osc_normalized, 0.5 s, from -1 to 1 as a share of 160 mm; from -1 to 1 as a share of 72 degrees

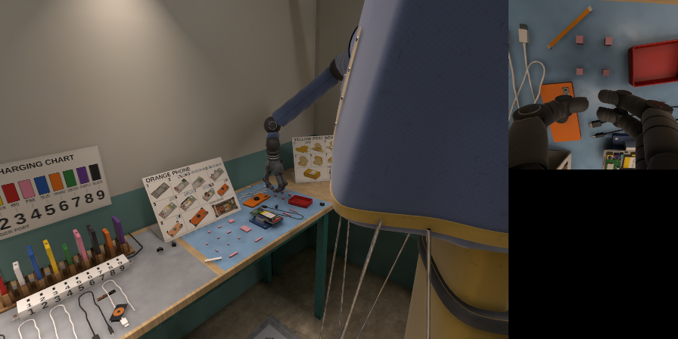R 495 -690 64, 0 0 -100, -87 50 0, 13, tips 0 -19 159, 15 17 160, -15 16 160. Base. Camera 155 648 676, 30 -89 -33, -95 -30 -5

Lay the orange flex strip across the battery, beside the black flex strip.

[0.103, -0.634, -0.030, 0.003, -0.002, -0.533, 0.87, 0.000, 0.005, 0.000, 0.000, -0.009, 0.000, 0.000, 0.000, 0.000, 0.000, 0.000, 0.000]
